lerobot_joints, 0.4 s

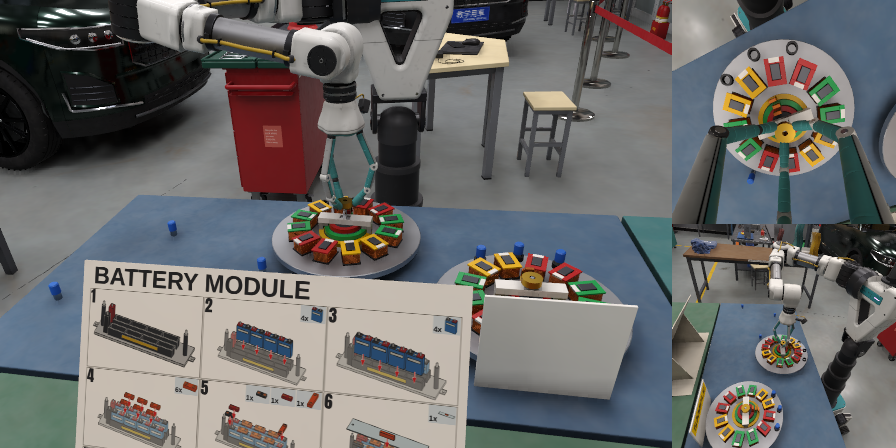R joints 97 51 -105 127 -95 79 -131, 353 -139 105, 2 0 -100, 89 45 1, 25, tips 0 -18 199, 17 10 200, -16 10 199. Torso joints 381. Base. Camera 1269 -119 573, -87 -4 -49, -2 100 -4
{"j1.pos": 96.9, "j2.pos": 50.9, "j3.pos": -105.3, "j4.pos": 126.8, "j5.pos": -94.8, "j6.pos": 79.1, "j7.pos": -130.9, "grip.pos": 14, "thumb_x.pos": 0.0, "thumb_y.pos": -17.6, "thumb_z.pos": 198.9, "index_x.pos": 17.2, "index_y.pos": 10.1, "index_z.pos": 199.6, "middle_x.pos": -15.8, "middle_y.pos": 9.8, "middle_z.pos": 198.7, "t1.pos": 381.4, "forward.pos": 0.0, "left.pos": 0.0, "turn_left.pos": 0.0}

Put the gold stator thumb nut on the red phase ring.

{"j1.pos": 96.4, "j2.pos": 51.0, "j3.pos": -105.4, "j4.pos": 125.6, "j5.pos": -93.7, "j6.pos": 78.9, "j7.pos": -132.6, "grip.pos": 6, "thumb_x.pos": 0.0, "thumb_y.pos": -5.7, "thumb_z.pos": 195.9, "index_x.pos": -1.4, "index_y.pos": -1.4, "index_z.pos": 192.6, "middle_x.pos": -0.4, "middle_y.pos": 1.1, "middle_z.pos": 192.7, "t1.pos": 381.5, "forward.pos": 0.0, "left.pos": -0.1, "turn_left.pos": 0.0}
